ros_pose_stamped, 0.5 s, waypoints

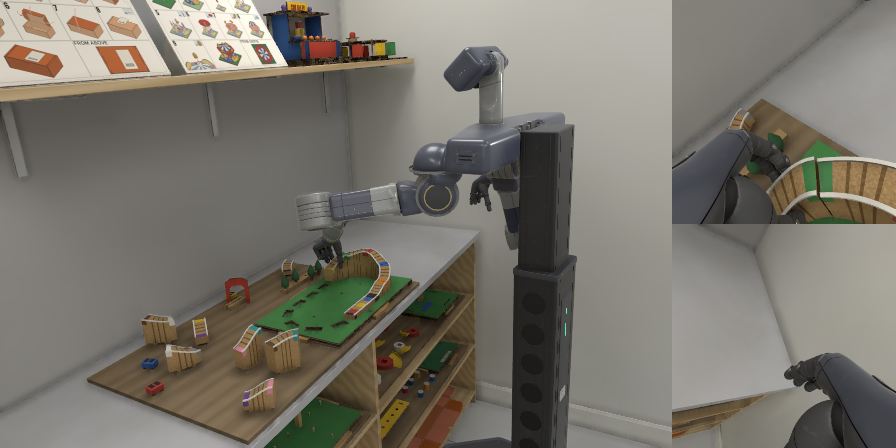R 299 -522 172, 0 0 -100, 83 -56 0, 96, tips 15 -12 123, 21 106 124, 4 106 125, -13 107 122, -28 104 102. L 559 53 87, -6 -22 -97, -97 26 0, 31, tips 16 -23 124, 24 -68 126, 7 -69 125, -10 -43 56, -22 -42 51. Base. Camera -551 1346 725, 62 -73 -28, -78 -63 -8
right_pose: {position: {x: 0.2993, y: -0.5219, z: 0.1722}, orientation: {x: 0.884, y: 0.467, z: -0.002, w: 0.001}}
right_gripper: {position: 0.0960}
right_thumb: {thumb_x: 0.0150, thumb_y: -0.0120, thumb_z: 0.1231}
right_index: {index_x: 0.0211, index_y: 0.1057, index_z: 0.1242}
right_middle: {middle_x: 0.0040, middle_y: 0.1063, middle_z: 0.1253}
right_ring: {ring_x: -0.0125, ring_y: 0.1067, ring_z: 0.1216}
right_little: {little_x: -0.0281, little_y: 0.1044, little_z: 0.1022}
left_pose: {position: {x: 0.5587, y: 0.0534, z: 0.0870}, orientation: {x: 0.606, y: -0.787, z: 0.071, w: 0.091}}
left_gripper: {position: 0.0309}
left_thumb: {thumb_x: 0.0155, thumb_y: -0.0228, thumb_z: 0.1242}
left_index: {index_x: 0.0243, index_y: -0.0684, index_z: 0.1255}
left_middle: {middle_x: 0.0066, middle_y: -0.0690, middle_z: 0.1247}
left_ring: {ring_x: -0.0099, ring_y: -0.0430, ring_z: 0.0556}
left_little: {little_x: -0.0217, little_y: -0.0415, little_z: 0.0512}
base: {forward: 0.0000, left: 0.0000, turn_left: 0.000}

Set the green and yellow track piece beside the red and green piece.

right_pose: {position: {x: 0.2993, y: -0.5220, z: 0.1721}, orientation: {x: 0.884, y: 0.467, z: -0.002, w: 0.001}}
left_pose: {position: {x: 0.5588, y: 0.0527, z: 0.0823}, orientation: {x: 0.606, y: -0.787, z: 0.071, w: 0.091}}
left_gripper: {position: 0.0161}
left_thumb: {thumb_x: 0.0170, thumb_y: -0.0303, thumb_z: 0.1232}
left_index: {index_x: 0.0238, index_y: -0.0644, index_z: 0.1250}
left_middle: {middle_x: 0.0061, middle_y: -0.0660, middle_z: 0.1242}
left_ring: {ring_x: -0.0100, ring_y: -0.0429, ring_z: 0.0555}
left_little: {little_x: -0.0210, little_y: -0.0406, little_z: 0.0520}
